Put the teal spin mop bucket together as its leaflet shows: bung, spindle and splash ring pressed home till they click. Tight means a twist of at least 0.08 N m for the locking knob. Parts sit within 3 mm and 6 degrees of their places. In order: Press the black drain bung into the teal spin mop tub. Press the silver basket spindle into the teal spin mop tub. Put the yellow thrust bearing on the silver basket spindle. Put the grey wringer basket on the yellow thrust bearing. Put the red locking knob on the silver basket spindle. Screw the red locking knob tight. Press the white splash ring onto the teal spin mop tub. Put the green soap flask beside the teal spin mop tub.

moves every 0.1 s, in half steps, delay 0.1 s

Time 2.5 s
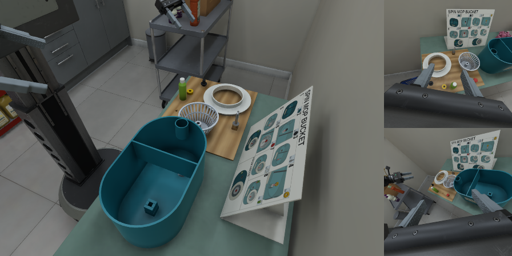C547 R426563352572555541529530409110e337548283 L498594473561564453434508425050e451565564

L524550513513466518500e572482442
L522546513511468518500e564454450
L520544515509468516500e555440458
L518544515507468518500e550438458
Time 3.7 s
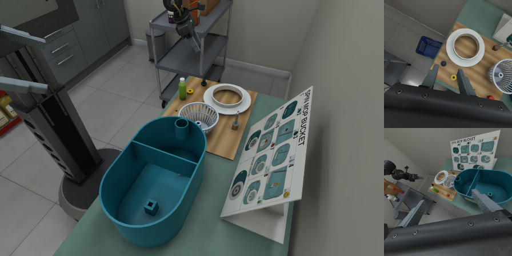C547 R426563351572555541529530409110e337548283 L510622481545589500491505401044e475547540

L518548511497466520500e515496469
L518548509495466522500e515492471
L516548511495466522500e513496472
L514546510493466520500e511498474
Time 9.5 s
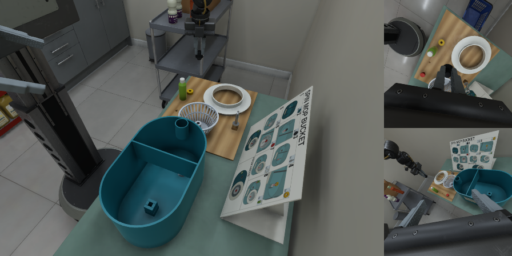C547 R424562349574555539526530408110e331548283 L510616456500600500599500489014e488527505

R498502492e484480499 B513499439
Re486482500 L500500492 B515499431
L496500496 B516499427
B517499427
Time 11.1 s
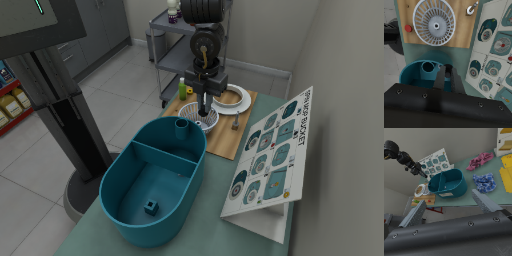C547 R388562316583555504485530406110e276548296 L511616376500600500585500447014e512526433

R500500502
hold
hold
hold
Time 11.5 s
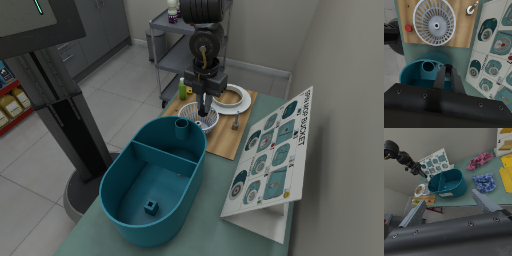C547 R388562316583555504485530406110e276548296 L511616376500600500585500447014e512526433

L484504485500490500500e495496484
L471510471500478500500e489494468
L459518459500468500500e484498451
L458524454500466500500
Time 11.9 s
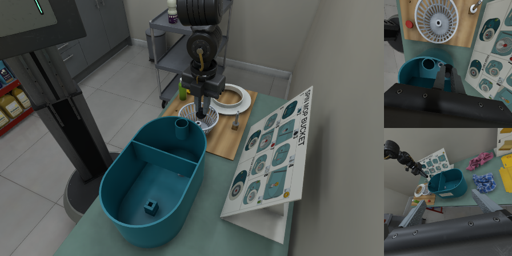C547 R388563316583555504485530406110e276548296 L508617374500600500588500453014e511526430

L457532456500464500500
L461540461500464500500
L465546467500464500500
L471554471500462500500
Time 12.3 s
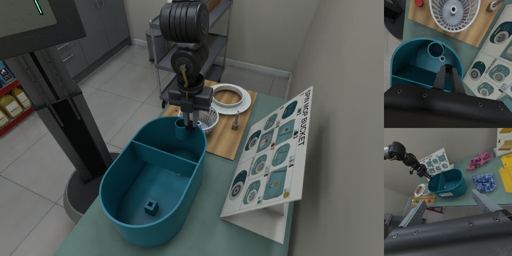C547 R387563316583555504485530406110e276548296 L499624364500600500598500479014e507532418

L475558475498462500500
L479562479498464500500
L483564483500464500500
L486564488500464500500
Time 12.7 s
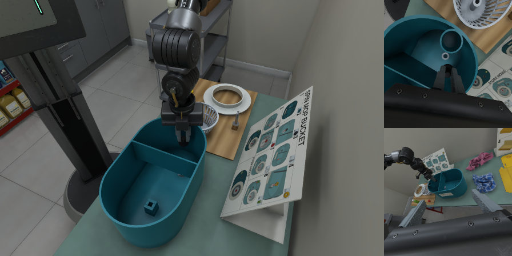C547 R388563316583555504485530406110e276548296 L495635359500600500600500505014e504542412

L490556490498468500500
L494544494498476500500
L496526498
L500510500500496500500
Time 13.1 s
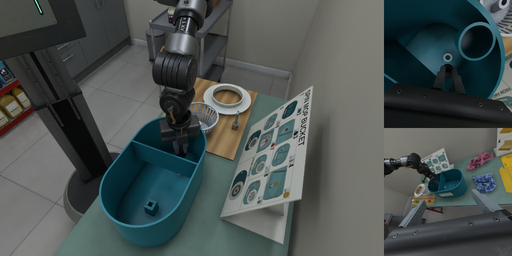C547 R388563316583555504485530406110e276548296 L493646357500600500597500524014e502549410

L500500502
hold
hold
hold
L500518500e496504496
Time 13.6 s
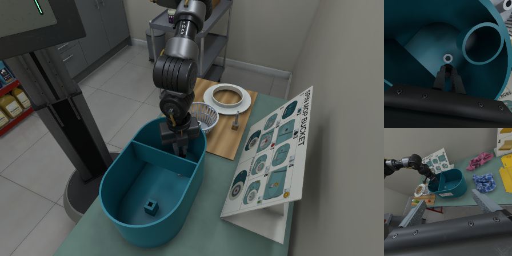C547 R388563316583555504485530406110e276548296 L493646358500600500597500525014e503549410

L500538500
L500554500
L500558500
L500562500
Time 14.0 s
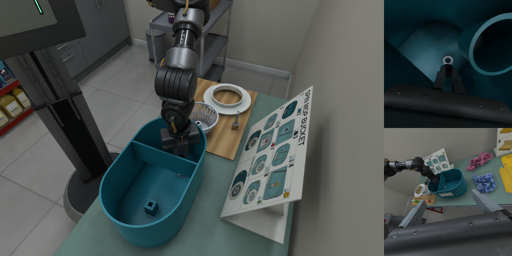C547 R387563316583555504485530406110e276548296 L493654357500600500597500525014e501552409

L500558500
L500546500
L498534500
L500526500
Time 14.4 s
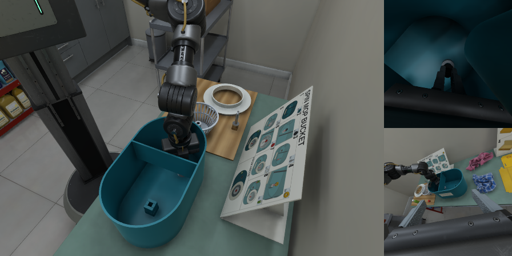C547 R388563316583555504485530406110e276548296 L493665357500600500597500525014e498561407

L500522500
L500522500
L498526502
L500528502
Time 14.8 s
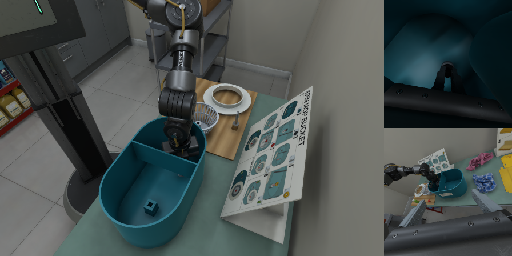C547 R387562317583555504485530406110e276548296 L493668357500600500597500525014e497564407

L500528502
hold
hold
L498512502
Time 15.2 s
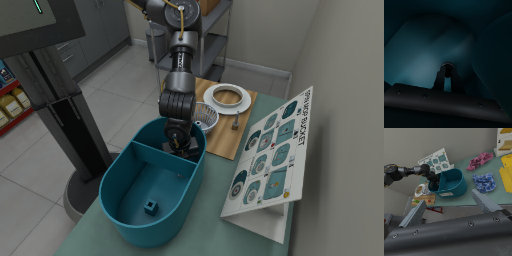C547 R387562317583555504485530406110e276548296 L493669357500600499597500525014e497564407

L500504502
L498496502e502490498
L498490502
L498488502
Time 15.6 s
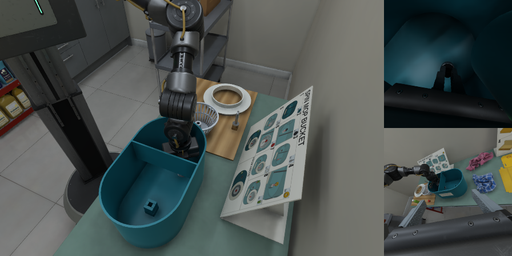C547 R388563316583555504485530406110e276548296 L493669357500600500597500525014e498564407

hold
hold
hold
hold
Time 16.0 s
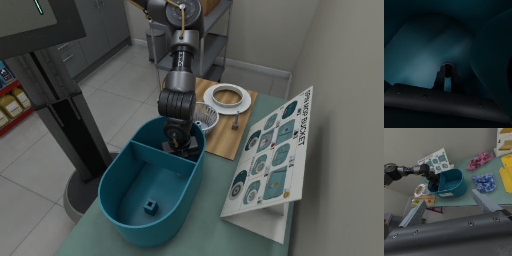C547 R388562316583555504485530406110e276548296 L493668358500600501597500525014e497563407

L500500500
L500504500498500500516
L500504500
hold
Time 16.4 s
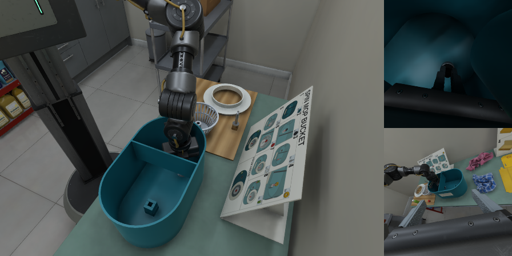C547 R388563316583555504485530406110e276548296 L493669358500600500597500525017e497563407

hold
hold
hold
L500498502
L498480502
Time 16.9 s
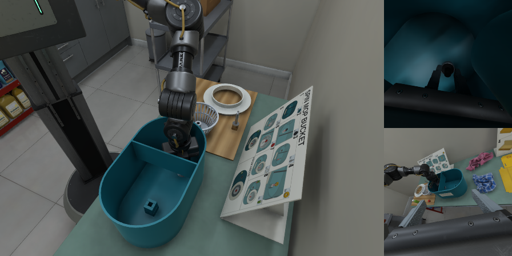C547 R388563316583555504485530406110e276548296 L493669357500600500597500525030e498563407

L500458500
L500434500
L500420500
L500416500504506502500e512440502
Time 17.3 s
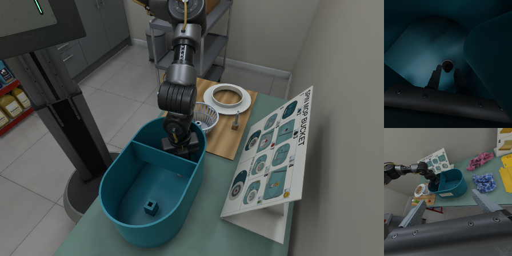C547 R388563316583555504485530406110e276548296 L493659358500600499597500525030e501556409

L502416502506514502500e508438498
L502418504508526502500e502434496
L504420508508534500500
L512422512510538500500
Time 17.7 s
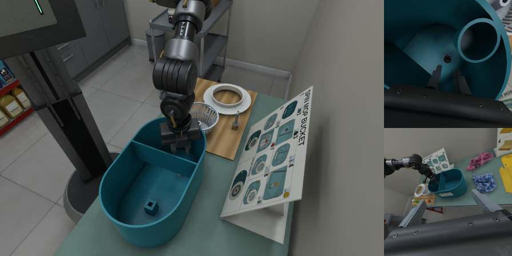C547 R388563316583555504485530406110e276548296 L493645358499600502599500516030e502547409

L515428521512540500510
L525430527512540500500e498432502
L533438535510540500500e498428508
L543450544510538498500
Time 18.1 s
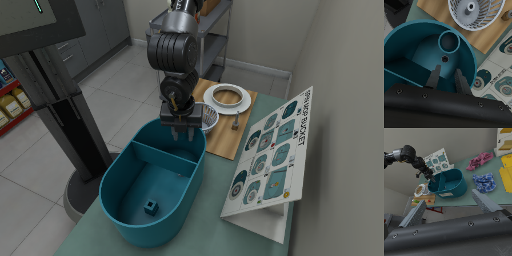C547 R388563316583555504485530406110e276548296 L496630361501600509599500489040e502534409

L550464552510538498500
L556478556510538496500
L558490556510540496500
L558500558510540494500
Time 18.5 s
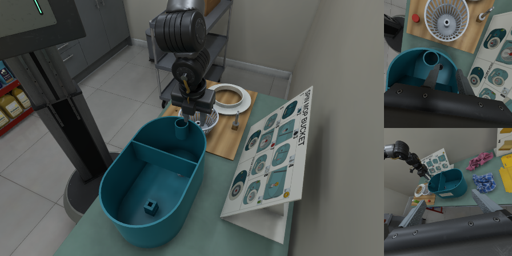C547 R387562316583555504485530406110e276548296 L505622371505599514593500463040e504525414

L558504556508540494500
L558508558508540494500
L558510556508538494500
L558514554508538492500
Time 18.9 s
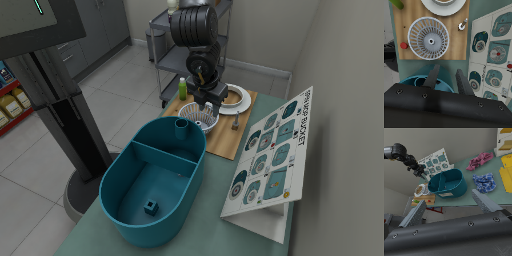C547 R388563316583555504485530406110e276548296 L517623382513597518579500439040e507524422

L558518554506538492500
L556522554506540492500e520516551
L556524552506540492500e524532561
L556528554506540490500e522534561
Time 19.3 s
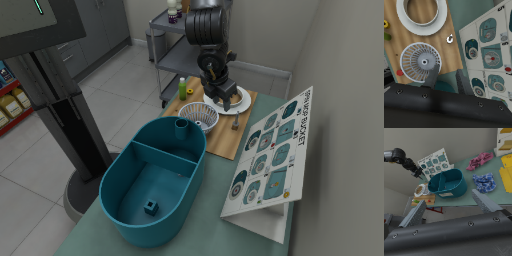C547 R388563316583555504485530406110e276548296 L530627394524596517558500418040e512527433

L556530552504538490500e520538563
L552534548502538490500e518540567
L550538546502540490500e515544575
L547546542502540490500e511550572
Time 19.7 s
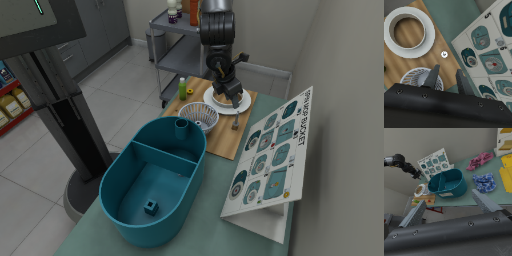C547 R388563316583555504485530406110e276548296 L541633404534593512534500406040e515535446

L541550535502538490500e508556568
L529550525502534492500e504554556
L518544513500526492500
L508528504498516494500
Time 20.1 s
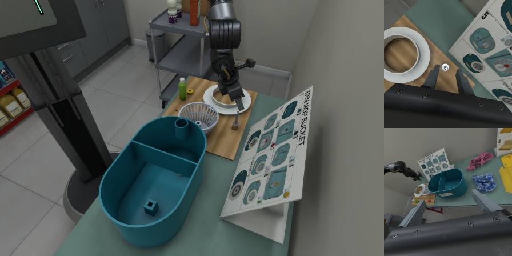C547 R388562316583555504485530406110e276548296 L548643410541591505509501400040e516545457

hold
hold
L498500500
hold
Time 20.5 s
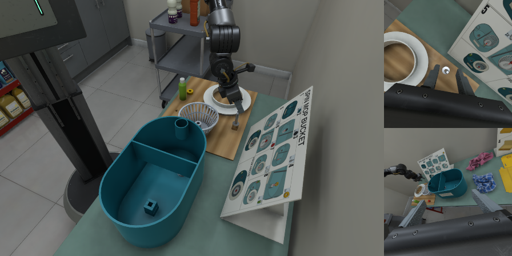C547 R388563316583555504485530406110e277548296 L549645410543590502505500400040e516545458

L500512500
L500528498
L498546498
L498556498
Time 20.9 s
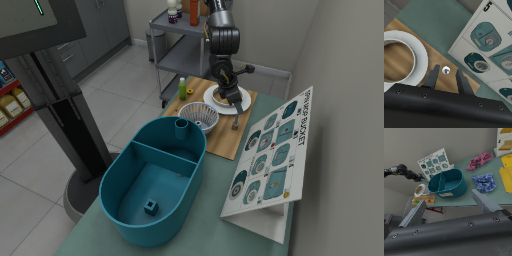C547 R388562316583555504485530406110e277548296 L549648410543590502505500400040e516547457

L498554500
L500542500
L500524500
L500510500
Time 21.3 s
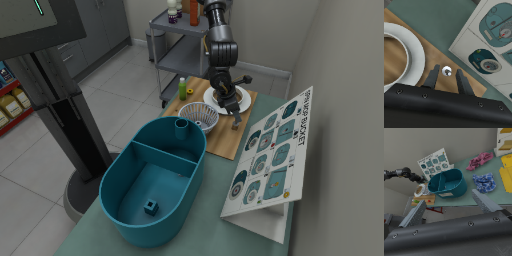C547 R388563316583555504485530406110e277548296 L549658410543590502505500400040e516553454

hold
hold
L498500500500500500460
L500500500
hold
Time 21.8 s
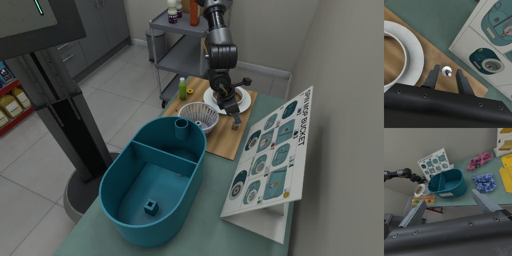C547 R388563316583555504485530406110e277548296 L549659410543590502505500400040e515554454

hold
hold
hold
L500492500
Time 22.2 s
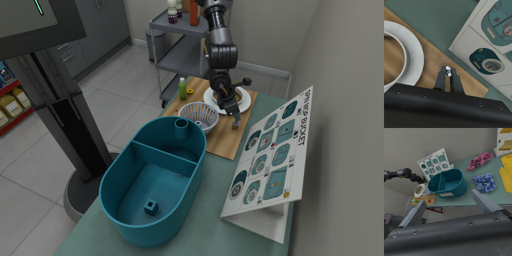C547 R388563316583555504485530406110e277548296 L549659410543590502505500400011e515554453

L500478500
L500464500
L500458500
L498454500e502470506
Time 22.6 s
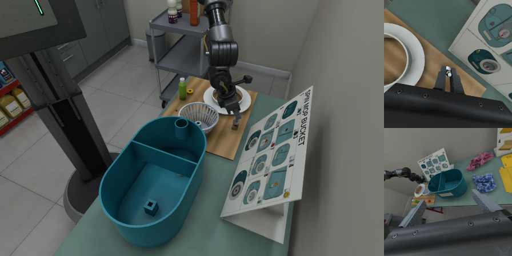C547 R388563316583555504485530406110e277548296 L549655410543590502505500400011e516551455

L500452500
L500462500
hold
hold
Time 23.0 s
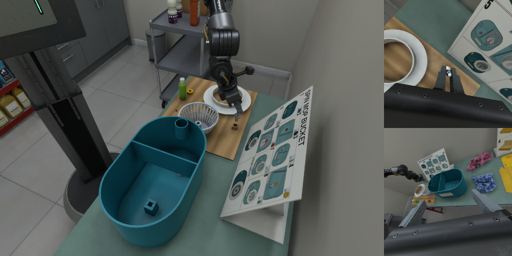C547 R388563316583555504485530406110e276548296 L549647410543590502505500400011e516546457

L500500500
hold
L498494498500502500500
L494476494500508500500
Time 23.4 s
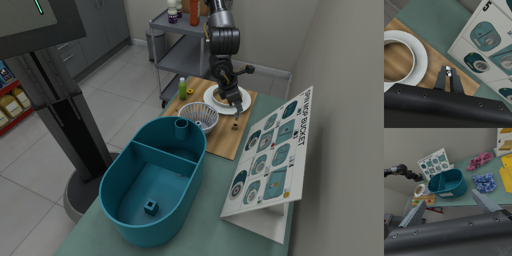C547 R388563316583555504485530406110e276548296 L549647410543590502505500400011e516546457

L490452488500516500500
L477426471500524500500
L464412455500532500500
L448408438500538500500
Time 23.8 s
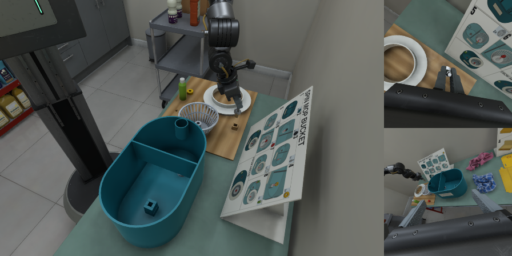C547 R388563316583555504485530406110e276548296 L546636406543590497493500400011e516540460

L440416428502540500500e499454476
L435428420502538500500e497456460
L431436416500538502500e496460454
L427444413500538502500e492464446
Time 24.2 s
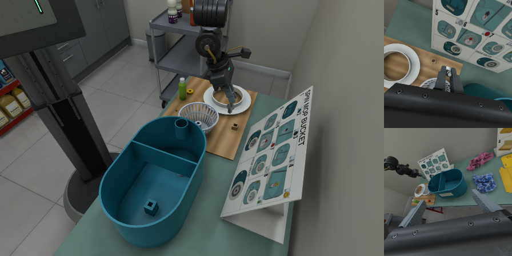C547 R388562316583555504485530406110e276548296 L535622394542590487470500405011e516533456

L425450411500538500500e490466440
L421456409500538500500e488470434
L419462407500538500500e486472433
L419470407500538500500e482480429
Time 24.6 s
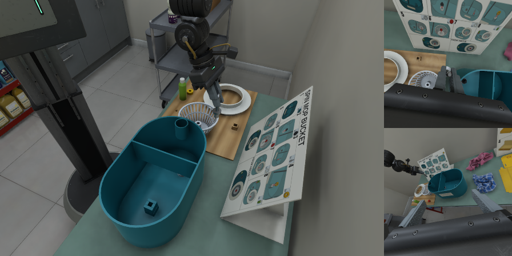C547 R388562316583555504485530406110e276548296 L518611374535590476443500418011e513525441

L419474405500540500500e479484425
L417482405500538502500e477488425
L417490405498538502500e473492423
L417502407498538500500
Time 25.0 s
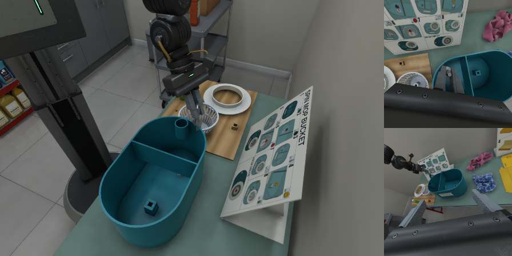C547 R388562316583555504485530406110e276548296 L504607358529590469426501433011e510522430

L417510407498540500500
L415526409500540500500
L421540413500538500500
L427556419500538500500
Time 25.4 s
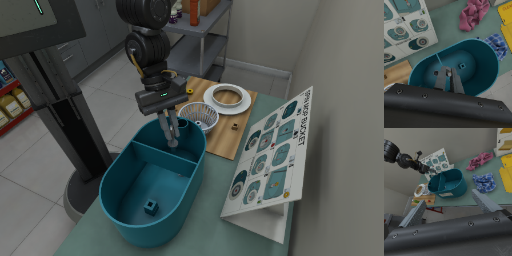C547 R388563316583555504485530406110e276548296 L485610337518590461409500458011e502526411

L432568428498538502500e468552439
L444582440498536502500e472560449
L456588454498534500500e477564463
L473580473498528500500e487554478
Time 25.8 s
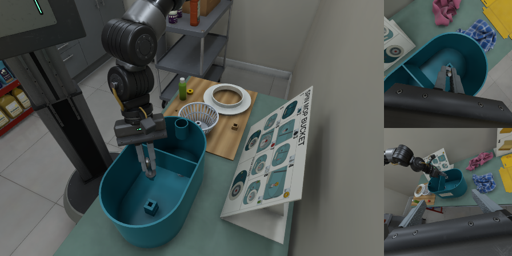C547 R387563316583555504485530406110e276548296 L473624323507591458402500482011e496537400

L486558488498520500500e494540492
L498532498500510500500
L500512502500504500500
hold
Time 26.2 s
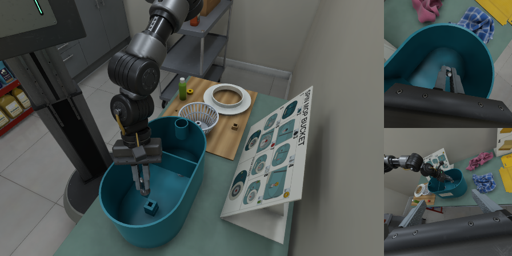C547 R388563316583555504485530406110e276548296 L470634321502590457400500494011e494543398

hold
hold
L502516500
L504534502
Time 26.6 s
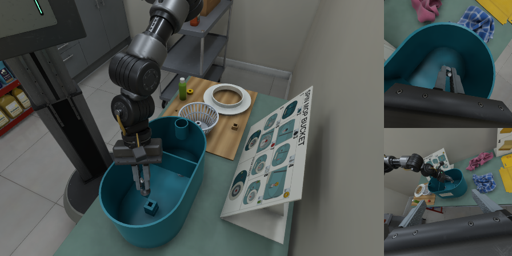C547 R388563316583555504485530406110e277548296 L470634321502590457400500495011e495543399

L502550502
L502554502
L500548502
L502538500
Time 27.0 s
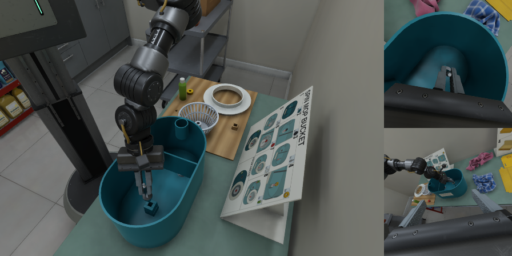C547 R388563316583555504485530406110e277548296 L470644321502590457400500495011e493551398

L500530500
L500530502
L498530502
L500528500
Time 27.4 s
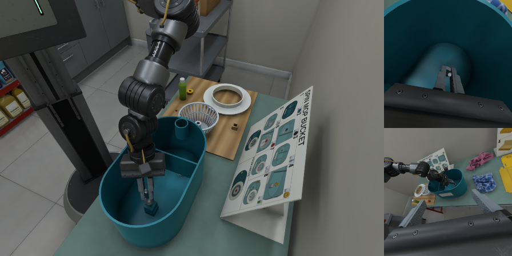C547 R387563316583555504485530406110e277548296 L470650321502590457400500495011e493554398

L500524500
L500520500
L500516500
L500522502
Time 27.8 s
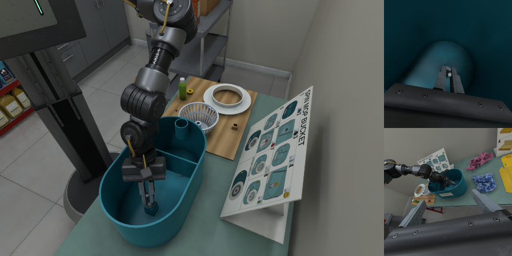C547 R388562316583555504485530406110e277548296 L470654321502590457400500495011e492558397

hold
hold
L502512500
L502502500
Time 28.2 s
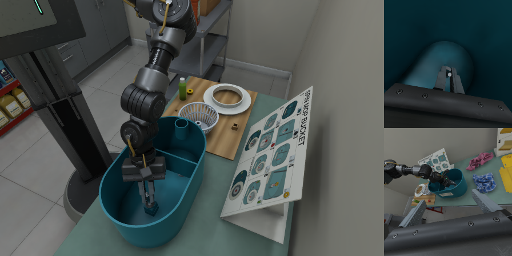C547 R387562317583555504485530406110e277548296 L470655321502590456400500495011e492558398

L502496500
L502488500
hold
L498488500
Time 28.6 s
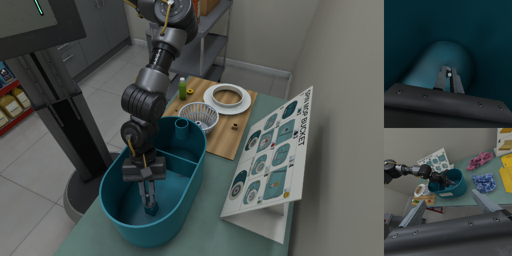C547 R388563316583555504485530406110e277548296 L470654321502590456400499495011e492558398

hold
L498492502
hold
hold
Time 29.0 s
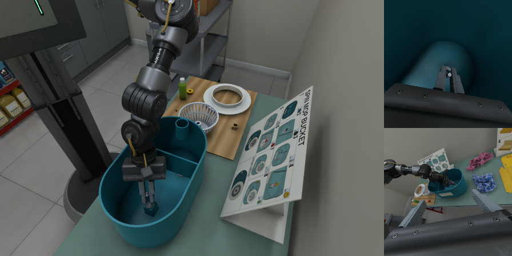C547 R388563316583555504485530406110e277548296 L470654320501590456400499495011e492557398

L500500502
L500504502502500498521
hold
hold
